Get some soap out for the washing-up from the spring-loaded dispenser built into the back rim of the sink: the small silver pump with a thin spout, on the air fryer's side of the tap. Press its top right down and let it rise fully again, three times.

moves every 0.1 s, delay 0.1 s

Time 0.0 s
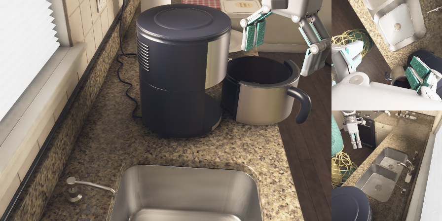C535 R549569392500600500436500577112e649463345

hold
R495501500500501500500e492502494
R486504501500503501500e480506484
R474508502499506503500e471507485
R465511503499508504500e466506495
R459515505499509504500e460505502
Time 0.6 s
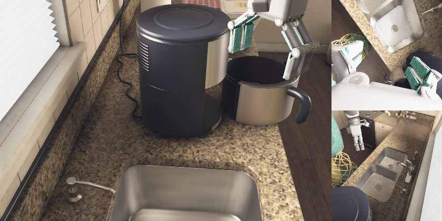C535 R541572392497600499441499581112e641465341

R453518506499510505500e455506505
R450522505499512506500e454509506
R449524504498512506500e454511506
R450524504498512506500
R451525505499512507500
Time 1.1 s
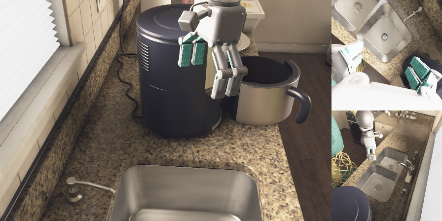C535 R515583395489599498459498591112e616470343

R452526505499512507500
R452527504498511506500e458518505
R452529504498512506500
R452530504499512507500
R453530504499512507500
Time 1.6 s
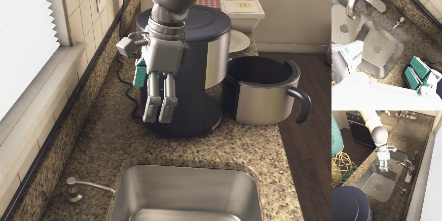C535 R489598397479598499481497598112e592480345

R455530504498512507500e463520513
R455531504498512507500e464522513
R455532505499512507500e464527508
R459531503499510506500e467528505
R465529502499508505500e471526505
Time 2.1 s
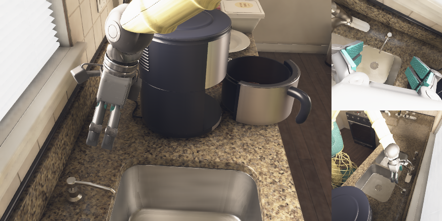C535 R464615400469595502503499600112e571493349

R471524502499505504500e475523506
R477520502
R483515501
R487511501
R493506500
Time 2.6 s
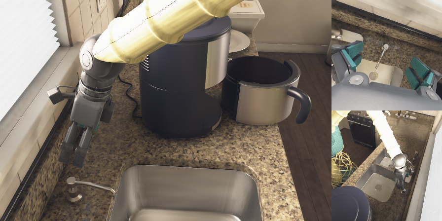C535 R450627401466594503509500600112e558506351

hold
R501499499
R501499499500500500500
hold
R500499500500500500460
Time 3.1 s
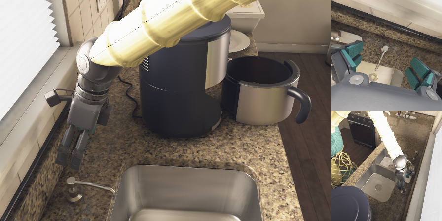C535 R449628401466594503509500600112e556507352

R498501500500500500460
R496504500500500500460
R492508500500500500460
R487512500500500500460
R486516500500500500460
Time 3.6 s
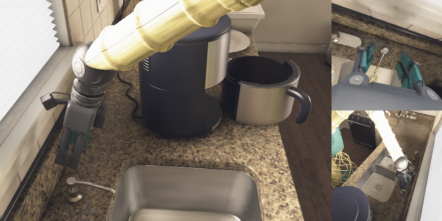C535 R446631401466594503509500600059e554510353

R486518500500500500460
R488518500500500501472
R490519500e488517502
R493520500e489516501
R496520500e491513503
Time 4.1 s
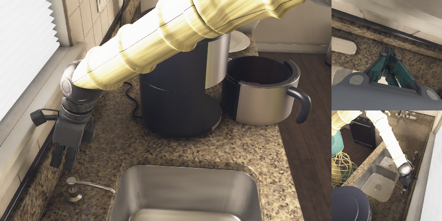C535 R439640401466594503509500600000e547519354

R499519500e493509505
R501517500e494508505
R501514500e495507504
R501511499e496506503
R501510499e497505502
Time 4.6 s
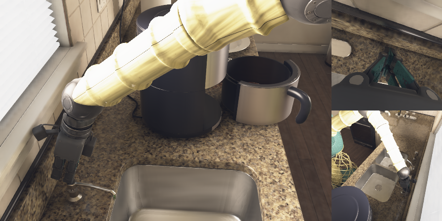C535 R438650401466594503509500600000e543524356

R501510499e497505501
R501509500e497504502
R501509500e497504502
R501509500e497504502
R501510499e497504502
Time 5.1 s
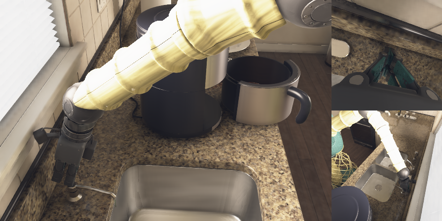C535 R438652401466594503509500600000e542526357

R501511499e498504502
Re498504502
hold
hold
hold
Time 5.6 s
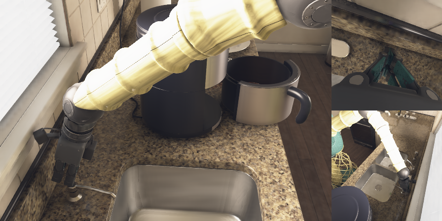C535 R438652401466594503509500600000e542526356

hold
R501504500
R501497500
R501490499
R501487499
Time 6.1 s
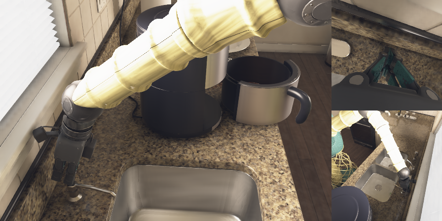C535 R438651401466594503509500600000e543525356

R501490499
R500494500
hold
R501500499
R501508499
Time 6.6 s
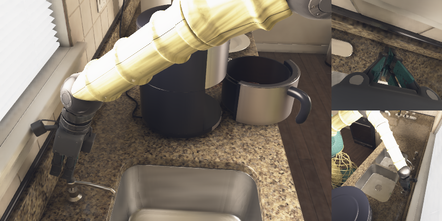C535 R438647401466594503509500600000e544523356

R501515499
R500515500
R500513500
R500511500
R500510500
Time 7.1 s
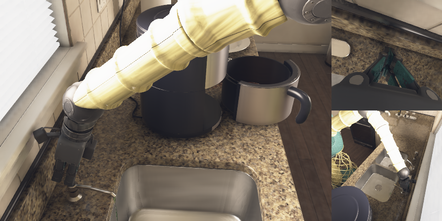C535 R438652401466594503509500600000e543525357

R500510500
R500511500
R500512500
R500511500
R500505500
